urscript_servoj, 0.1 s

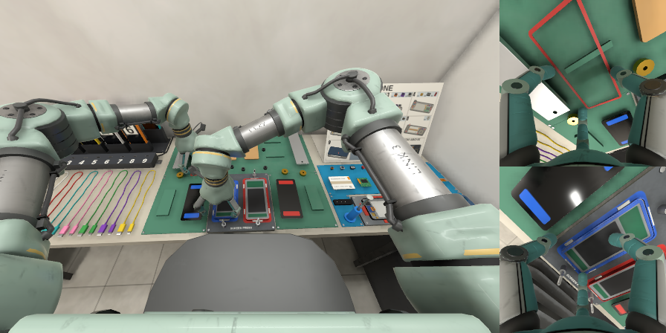R joints 100 -1 -107 108 -112 79 -31, 368 96 37, 4 7 -100, 46 -89 -4, 88, tips 0 -52 147, 45 26 146, -45 26 147. L joints 95 34 -110 81 -105 85 -69, 575 217 17, 0 -7 -100, 2 -100 7, 93, tips 0 55 146, 47 -27 147, -47 -28 146. Torso joints 287. Base. Head 0 48. Camera 105 2 517, 67 0 -75, 0 -100 0
servoj([1.7525, -0.0143, -1.8715, 1.8926, -1.9534, 1.3867, -0.5470]) # right
rq_move(97) # right
set_thumb([0.000, -0.052, 0.147]) # right
set_index([0.045, 0.026, 0.146]) # right
set_middle([-0.045, 0.026, 0.147]) # right
servoj([1.6615, 0.6020, -1.9118, 1.4085, -1.8248, 1.4760, -1.2117]) # left
rq_move(87) # left
set_thumb([0.000, 0.055, 0.146]) # left
set_index([0.047, -0.027, 0.147]) # left
set_middle([-0.047, -0.028, 0.146]) # left
set_torso([0.287])
set_base([0.000, 0.000, 0.0000])
set_head([-0.0005, 0.8371])

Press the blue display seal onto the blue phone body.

servoj([1.7526, -0.0136, -1.8708, 1.8938, -1.9547, 1.3857, -0.5455]) # right
set_thumb([0.000, -0.052, 0.146]) # right
servoj([1.6596, 0.6014, -1.9114, 1.4051, -1.8217, 1.4769, -1.2153]) # left
rq_move(88) # left
set_middle([-0.048, -0.028, 0.147]) # left
set_base([0.000, 0.000, 0.0001])
